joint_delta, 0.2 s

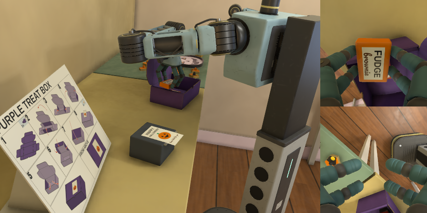R joints 69 77 -63 112 -92 98 40, 424 -356 1022, 0 0 -100, -99 10 0, 29, tips 19 -23 109, 19 23 109, -19 23 109, -19 -23 109. L joints 73 49 -79 127 -100 95 84, 364 138 965, -1 1 -100, 99 13 0, 44, tips 19 30 130, 19 -31 131, -19 -31 131, -19 30 131. Torso joints 733. Base. Camera -513 1066 1406, 64 -65 -40, -68 -73 8

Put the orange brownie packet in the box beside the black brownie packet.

R500502500501501499500499t500500499i500500500m500500500r500500500 L516300491337481514609485t500492498i500513497m500513497r500487497 B500500500
